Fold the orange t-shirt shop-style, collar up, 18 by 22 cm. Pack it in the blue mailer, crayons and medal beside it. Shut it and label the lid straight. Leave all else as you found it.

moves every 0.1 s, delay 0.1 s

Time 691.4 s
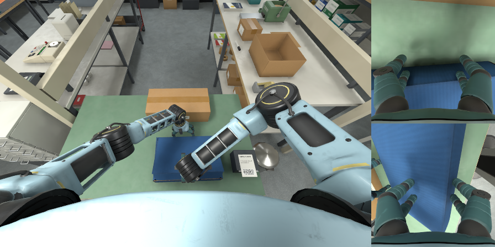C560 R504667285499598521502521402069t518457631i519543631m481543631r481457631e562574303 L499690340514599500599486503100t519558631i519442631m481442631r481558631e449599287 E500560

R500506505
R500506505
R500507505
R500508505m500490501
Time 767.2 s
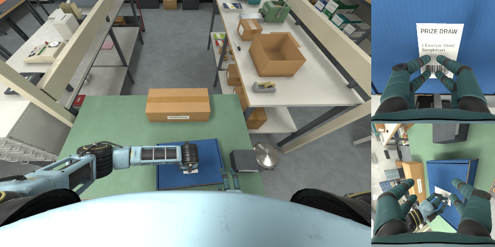C560 R542652270499562578500578438070t518457631i519543631m481543631r481457631e614592220 L505684291499600504599500510009t518513631i519488631m481488631r481512631e432608277 E500560

L504494500
L507494500
L510496500m500500499
L512499500
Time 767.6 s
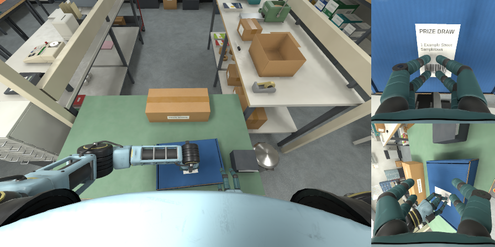C560 R542652270499562578500578438070t518457631i519543631m481543631r481457631e614592220 L506682291499600505599500510009t518513631i519488631m481488632r481512632e434607278 E500560

L513501500
L510503500m500499500
L507503500
L504503500
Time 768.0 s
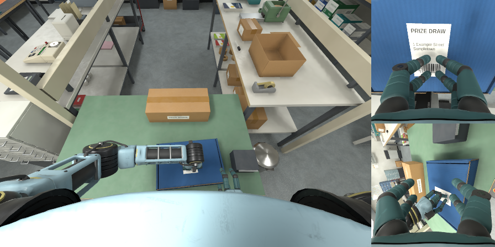C560 R542652270499562578500578438070t518457631i519543631m481543631r481457631e613592220 L510682291499600504599500510009t518513631i519488631m481488631r481512632e438608278 E500560

hold
hold
L499500499
hold
hold
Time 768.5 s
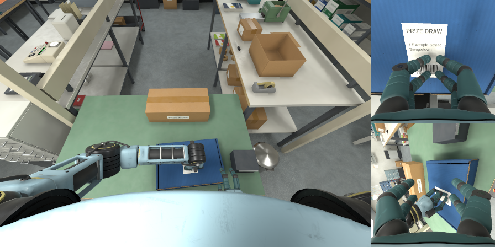C560 R542652270499562578500578438070t518457631i519543631m481543631r481457631e613592220 L511683291499600505599500510009t518513631i519488631m481488631r481512632e438608278 E500560

L499501499
L499503499
L499504500
L499505500
L499506500
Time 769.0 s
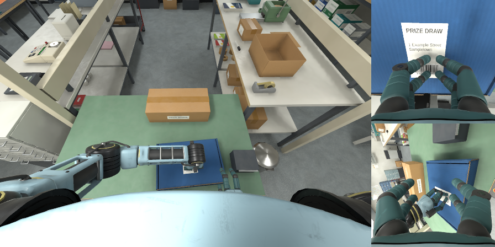C560 R542652270499562578500578438070t518457631i519543631m481543631r481457631e613592220 L511684291499600505599500510009t518513631i519488631m481488631r481512631e439608278 E500560

Lr500501500
hold
hold
hold
L499504499m500500501
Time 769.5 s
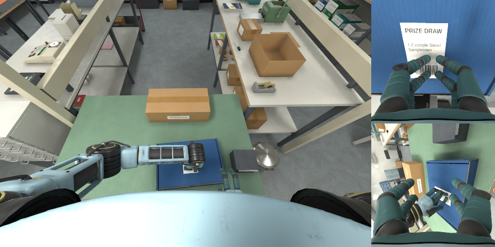C560 R542652270499562579500579438070t518457631i519543631m481543631r481457631e613592221 L511684291499600504599500510009t518513631i519488631m481488631r481512630e439608278 E500560

hold
hold
Lr500502501
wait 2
R503499499t500488500i500512500m500512500r500488500 L498495499m500499501
R507498499t500477500i500520501m500521501r500480501 L498486499
R510498499501500500500i500519500m500520500r500480500 L497478500r500502501
R511498498i500514499m500515499r500485499 L497475500r500500501
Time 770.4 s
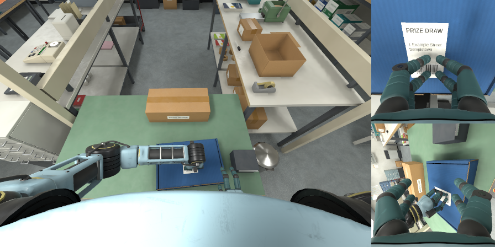C560 R543652269499562578500578438098t518441632i519556632m481556632r481445632e615590221 L511682291499600504599500510009t518513631i519488631m481487631r481513631e437607278 E500560

Ri500507499m500507499 L497482499r500499500e495485518
L498489499500501500500e501474530
R501499499 Le506465538
Le512459540
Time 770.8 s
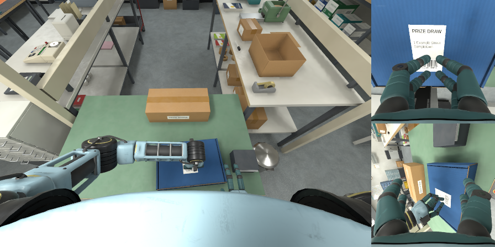C560 R546651269499561579500579439112t518434631i519565631m481566631r481434631e616588222 L510676291500600505599500510009t518513631i519488631m481487631r481513632e436604283 E500560

Le517456538
Lt501504501i500496501m500496500r500504500e521453535
R503499498 L494495499501500500500t501516501i500484501m500484500r500516500e514461526
R507498498501500500500 L489489499502500500500t500527500i500472500m500473499r500527499e503470518
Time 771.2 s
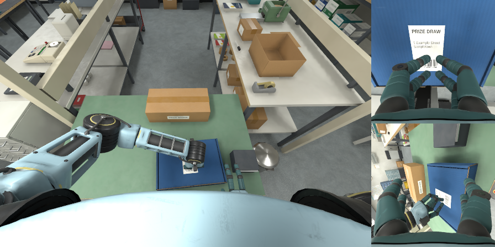C560 R546651269499561579500579439112t518434631i519566631m481566631r481434631e616588221 L510676291500600505600500509012t518515631i519486631m481486632r481514631e442588297 E500560

R511498498 L482483498504501500500t500533500i500464500m500465500r500536500
R512497497502500500500 L476481498504501500500t500538499i500460499m500461499r500540499
R514497497 L469481498505502500500t500529499i500469499m500469499r500531499
R515497497 L464482498505502500500
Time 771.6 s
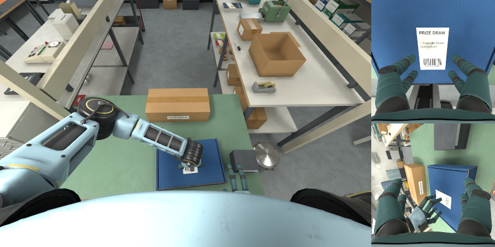C560 R549651269499560580499580440112t518434631i519566631m481566631r481434631e619584223 L505671291500600509600499509092t519555632i519447632m481448632r481553632e437581300 E500560

R516497498501500499500 L460483498506502501500
R516497498502500499500 L458484497506502501500
R516497497 L458485498505502501500
R517497497 L459486497505502500500
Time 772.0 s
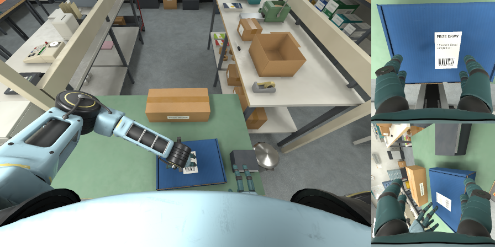C560 R554650269499559580500580441112t518434631i519566631m481566631r481434631e621581225 L494666291500599515600499507112t519566631i519434631m481434631r481565631e429577300 E500560

R517497497 L459487497504502500500
R517497497502501500500 L460488497504501501500
R517497497 L460488498504501501500
R518497497 L460488498504501501500e466482488
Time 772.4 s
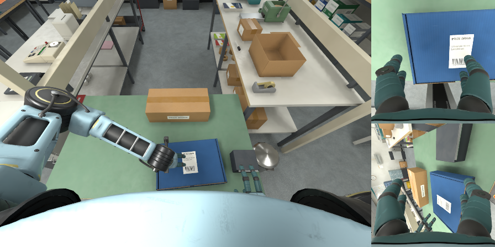C560 R560649268499558581500581442112t518434631i519566631m481566631r481434631e624575227 L481662290501598520600498504112t519566631i519434631m481434631r481566631e417572298 E500560

R518497497502500499500 L460489497504501501500e465481486
R517497497 L460489498504501501500e465481483
R517497497 L460490498e465481480
R517497497502500500500 L460490498503501501500
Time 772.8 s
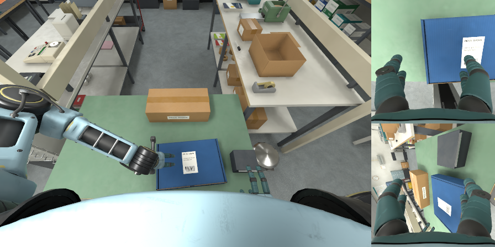C560 R566648267500557582500582443112t518434631i519566631m481566631r481434631e626571229 L469658290500597524600499503112t519566631i519434631m481434631r481566631e405566294 E500560

R517497497 L461491497503501501500
R517497497 L461492498504501501500
R516497497 L462493498
R515497497501500500500 L463493497504500500500
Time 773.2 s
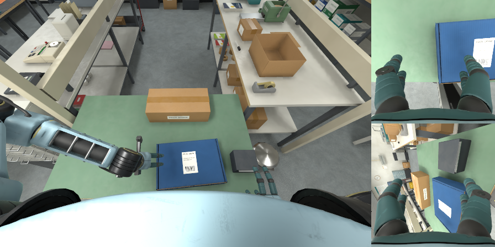C560 R572647267499556583500583444112t518434631i519566631m481566631r481434631e628565233 L455655290500596528600500502112t519566631i519434631m481434631r481566631e391559282 E500560

R515497498502500499500 L464494497503501500500
R515497498 L466495497503501501500
R514497498 L467496498503501501500
R513498498501501500500 L468497499
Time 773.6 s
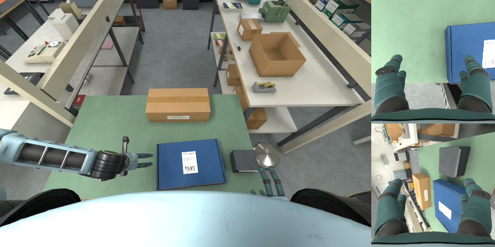C560 R577646266499554584500584446112t518434631i519566631m481566631r481434631e629561235 L444653290500595531600499500112t519566631i519434631m481434631r481566631e380558265 E500560

R513498498 L468497499502500500500
R512498498501500500500 L470498499502500500500
R509498498501500500500 L478499499502500500500
L487499499
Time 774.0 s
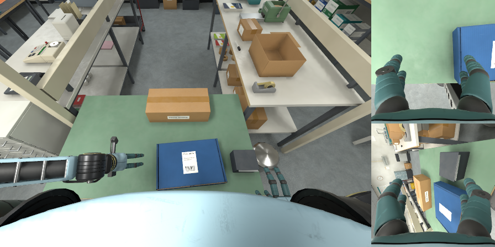C560 R581646266500554584500584446112t518434631i519566631m481566631r481434631e629559236 L435652290501594533600499500112t519566631i519434631m481434631r481566631e375558250 E500560

hold
R501500500
hold
hold
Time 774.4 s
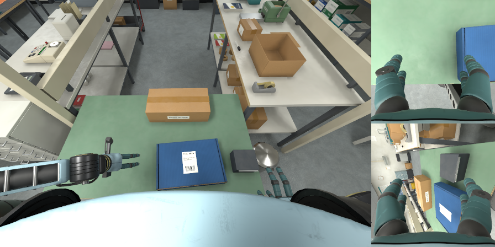C560 R582645266500553585500585447112t518434631i519566631m481566631r481434631e629559237 L432652290500594534600500500112t519566631i519434631m481434631r481566631e374558244 E500560

hold
hold
L507501500t500490500i500510500m500510500r500490500
L515501501499500501500t500487500i500513500m500513500r500487500e504503528
L522502502498500500500t500488500i500512500m500512500r500488500e507506538
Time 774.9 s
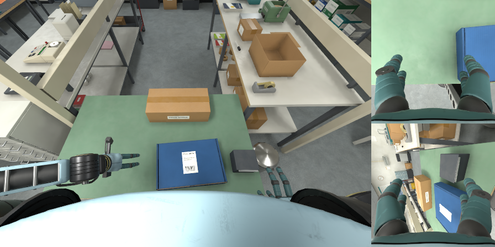C560 R582645266500553585500585447112t518434631i519566631m481566631r481434631e629559237 L432652290500594534600500500112t519564631i519435631m481436631r481564631e375558245 E500560

L526502503498499500500t500489500i500511500m500511500r500489500e509510539
L528502503497499500500t500488500i500512500m500512500r500488500e511513538
L529502503497499500500t500488500i500512500m500512500r500488500e514516537
L530503503497499499500t500488500i500511500m500511500r500489500e515516535
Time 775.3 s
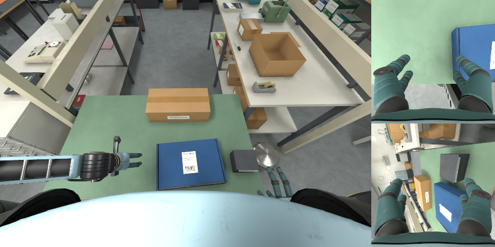C560 R582646266500553585500585447112t518434631i519566631m481566631r481434631e629559236 L440653290499595532600500501077t519546631i519452631m481452631r481547631e378562259 E500560

L531504503497499499500t500488500i500511500m500511500r500489500e517518533
L532504503496499499500t500488500i500512500m500512500r500488500e519518533
L532505503496499499500t500493500i500512500m500512500r500488500
L533506504496499499500t500495500i500506500m500505500r500495500
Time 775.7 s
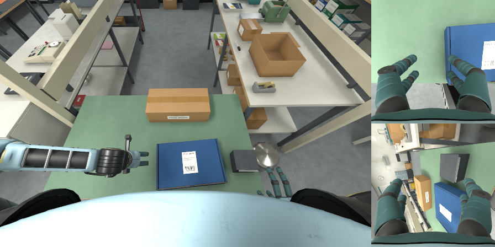C560 R582646266500553585500585447112t518434631i519566631m481566631r481434631e629559237 L450654292499596528600500502050t519531631i519465631m481465631r481534631e384567271 E500560

L533507504496499500500t500497500i500505500m500505500r500495500
L534507504496500500500t500496499i500505499m500505499r500495499
L534507505496499500500t500490497i500515496m500515496r500485496
L534508505496499499500t500497499i500505499m500505499r500495499
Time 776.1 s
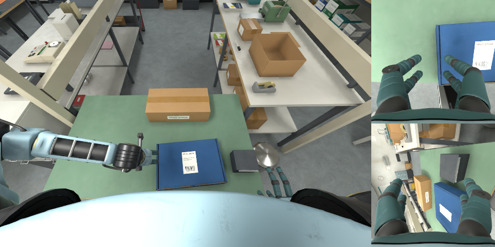C560 R582645266500553585500585447112t518434631i519566631m481566631r481434631e629559237 L461657293499597524600500503039t519527631i519472631m481472631r481528631e393572281 E500560

L534509505496499499500t500502501i500499501m500499501r500502501
L534509505496499499500
L534509504496499499500
L533509504496499499500m500498500r500502500e532511518
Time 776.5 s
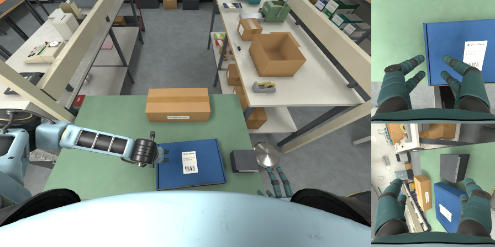C560 R582645266500553585500585447112t518434631i519566631m481566631r481434631e629559237 L472660295499598519600500504036t519527631i519475631m481474631r481526631e403577288 E500560

L533509505496499499500
L533510505496499499500
L534511505495499499500
L535511506495499499500
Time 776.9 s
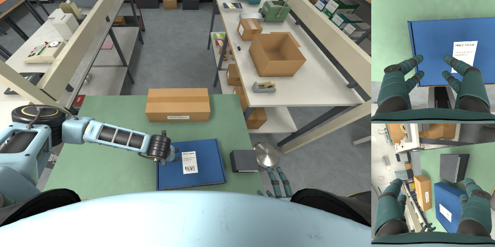C560 R582646266500553585500585447112t518434631i519566631m481566631r481434631e629559236 L482663297499599514600500505037t519527631i519474631m481473631r481527631e413581293 E500560

L535512507495498500500
L534513506495498499500
L532514506495498499500
L530515505495499499500
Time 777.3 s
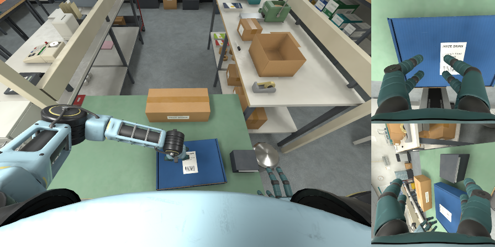C560 R582646266500553585500585447112t518434631i519566631m481566631r481434631e629559236 L492667299499600509600500507037t519527631i519474631m481473631r481527631e421584295 E500560

L527515504495499499500
L522516503495499499500
L517517503495498499500
L513518501
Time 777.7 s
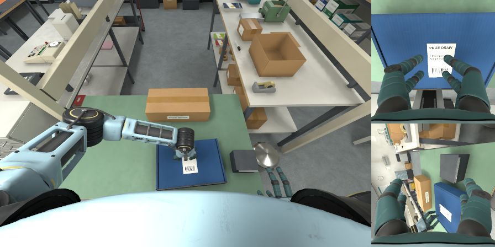C560 R582646266500553585500585447112t518434631i519566631m481566631r481434631e629559236 L502672300499600502600500509037t519527631i519474631m481473631r481527631e432589295 E500560

L509520501
L506521499499500500500
L504522499
L503516499
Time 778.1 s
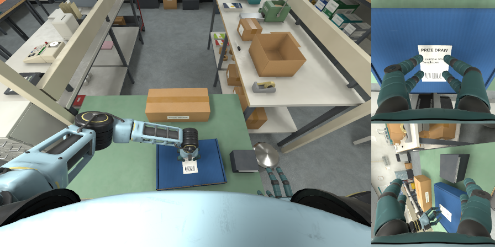C560 R582646266500553585500585447112t518434631i519566631m481566631r481434631e629559236 L505678301500600499600500510037t519527631i519474631m481473631r481527631e436591294 E500560

hold
hold
hold
hold
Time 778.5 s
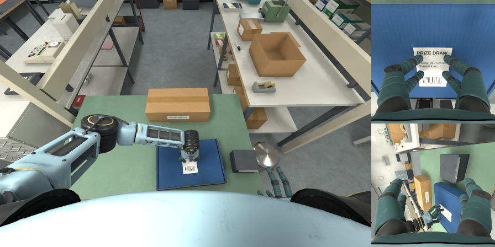C560 R582646266500553585500585447112t518434631i519566631m481566631r481434631e629559236 L506682301500600499600501509037t519527631i519474631m481473631r481527631e438593293 E500560

L498500499
L498502499
L498505500
L498507500
L499508499
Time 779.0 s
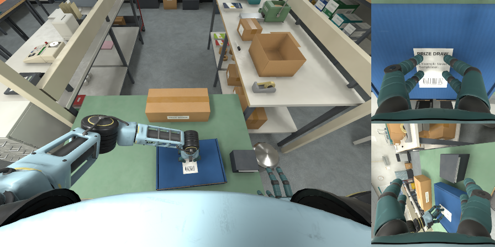C560 R582646266500553585500585447112t518434631i519566631m481566631r481434631e629559236 L506683301500600499600501509037t519527631i519473631m481473631r481527631e439593293 E500560

L499508499
hold
hold
L498506499
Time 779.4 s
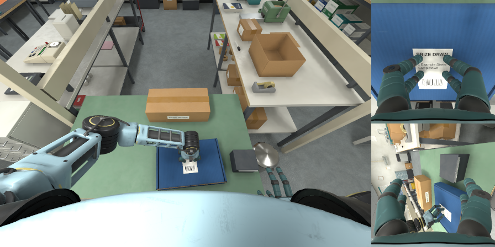C560 R582646266500553585500585447112t518434631i519566631m481566631r481434631e629559237 L506684302500600500600500509037t519526631i519473631m481473631r481527631e439594293 E500560

hold
Lt500502501
hold
hold
hold
hold
Lt500503501
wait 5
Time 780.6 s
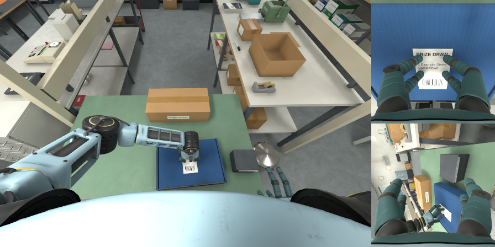C560 R582646266500553585500585447112t518434631i519566631m481566631r481434631e629559237 L506684302500600500600500510037t519527631i519473631m481473631r481527631e439594293 E500560

Lt499504501
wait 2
L499498500499500500500
L498496499
L499491499
L498487499t500508500i500494500m500494500r500506500
L498483499t501516500i500482500m500482500r500518500
